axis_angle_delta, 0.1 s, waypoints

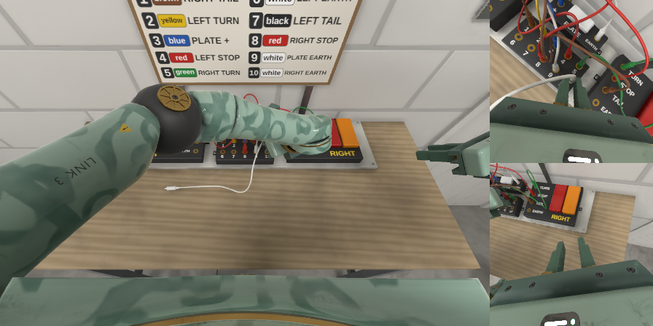R 388 -404 211, 56 25 -79, 42 -91 1, 26. L 504 -80 83, 48 27 -83, 50 -87 0, 10. Base. Head 0 57. Camera 107 0 605, 54 0 -84, 0 -100 0

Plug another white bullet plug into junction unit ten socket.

right position: 0.0 0.0 0.0; rotation: -0.34 0.11 -0.93 0.3
left position: 0.0 0.1 0.0; rotation: -0.97 0.14 0.19 0.8; gripper: 0.0
base: 0.0 0.0 0.0
head: -0.4 -0.1
